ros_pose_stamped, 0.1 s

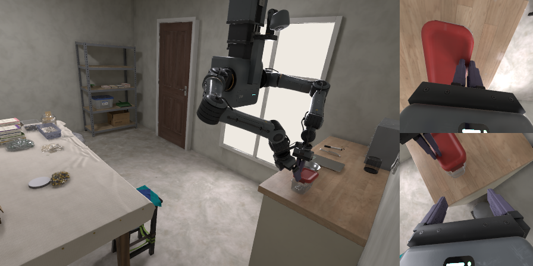R 466 -127 299, 19 54 -82, 94 -33 0, 94. L 444 75 236, 0 -7 -100, -100 -1 0, 11. Base. Camera 791 -1130 814, -64 68 -34, 70 71 8
right_pose: {position: {x: 0.4661, y: -0.1266, z: 0.2986}, orientation: {x: -0.776, y: -0.553, z: -0.247, w: 0.175}}
right_gripper: {position: 0.0937}
left_pose: {position: {x: 0.4437, y: 0.0750, z: 0.2361}, orientation: {x: 0.709, y: -0.705, z: 0.024, w: 0.023}}
left_gripper: {position: 0.0109}
base: {forward: 0.0000, left: 0.0000, turn_left: 0.000}

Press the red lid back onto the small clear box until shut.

right_pose: {position: {x: 0.4664, y: -0.1267, z: 0.2985}, orientation: {x: -0.776, y: -0.553, z: -0.247, w: 0.175}}
left_pose: {position: {x: 0.4433, y: 0.0727, z: 0.2279}, orientation: {x: 0.708, y: -0.705, z: 0.025, w: 0.023}}
left_gripper: {position: 0.0002}
base: {forward: -0.0003, left: -0.0001, turn_left: 0.000}
